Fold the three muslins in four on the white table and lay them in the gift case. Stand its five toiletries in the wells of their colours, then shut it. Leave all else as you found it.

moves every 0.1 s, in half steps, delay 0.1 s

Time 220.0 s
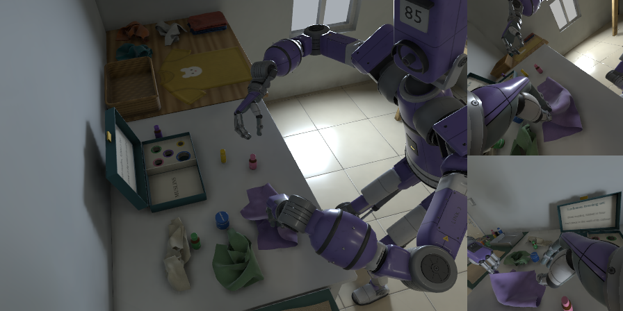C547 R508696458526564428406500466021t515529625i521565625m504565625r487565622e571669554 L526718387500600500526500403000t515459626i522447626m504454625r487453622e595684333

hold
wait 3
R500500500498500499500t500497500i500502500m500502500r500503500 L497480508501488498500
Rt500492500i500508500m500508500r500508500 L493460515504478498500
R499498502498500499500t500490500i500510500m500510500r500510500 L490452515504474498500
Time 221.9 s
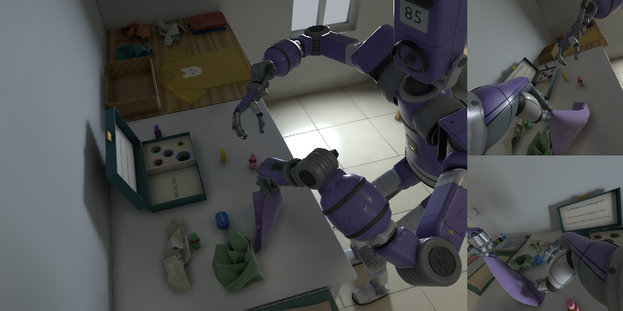C547 R507694457528556422406500467042t515519625i521575625m504575625r487576622e572670554 L519687396496599513578511438000t515458625i523447626m503455625r487453621e591673331

R495498497492500497500 L487460509506476502500
R493496496492500497500 L487460506506474502500
R494496494492502497500 L487460506507474504500
R493496493489502498500e495502497 L487458506507474504500e492476502
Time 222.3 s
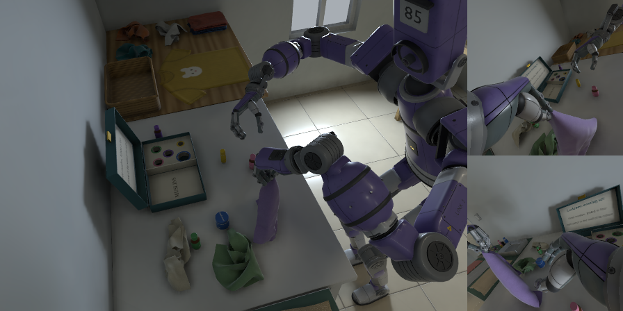C547 R506693456528551419405500467042t515519625i521575625m504575625r487576622e571671553 L516678398492598517588515455000t515458625i523447626m503454625r487453621e589669332

R492496495492502497500 L488458504508476503500
R492494495492502497500 L487456501508476503500
R493496493492502497500 L488456500507474504500
R493496493491502496500 L488456497504476505500
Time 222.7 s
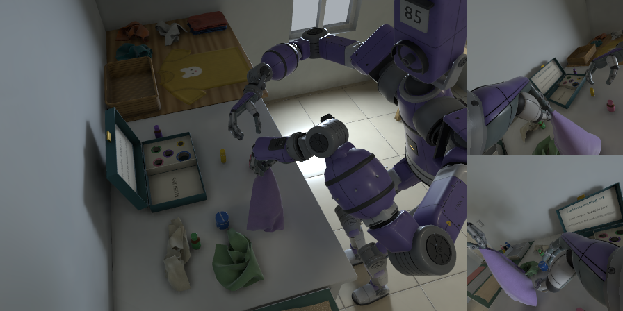C547 R504692455528545415405500469042t515519625i521575625m504575625r487576622e570672553 L513668399486597520594520473000t515458625i523447626m503454625r487453621e586664333

R494494491488502497500 L489454498503480507500
R493494488486502496500 L488452497503480507500
R491494487486502496500 L489450495503480507500
R490492486486502496500 L490448493502482508500
